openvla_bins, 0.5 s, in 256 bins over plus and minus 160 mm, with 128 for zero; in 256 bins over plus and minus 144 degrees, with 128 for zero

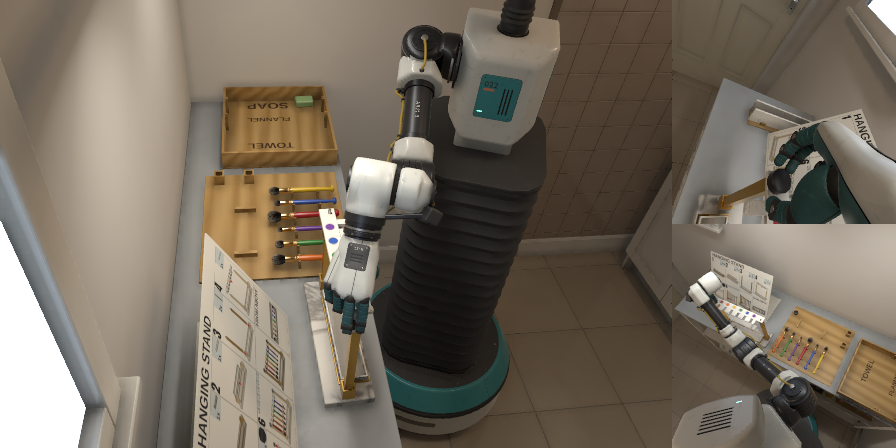R 36 150 958, -4 73 68, -24 65 -72, 33, tips 14 22 124, 24 70 125, 5 70 125, -10 41 62, -22 40 56. Base. Camera 1016, 6 -73 -68

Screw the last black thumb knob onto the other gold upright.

107 93 130 125 129 133 94 129 127 128 128 129 128 129 130 128 128 128 130 129 127 131 128 128 128
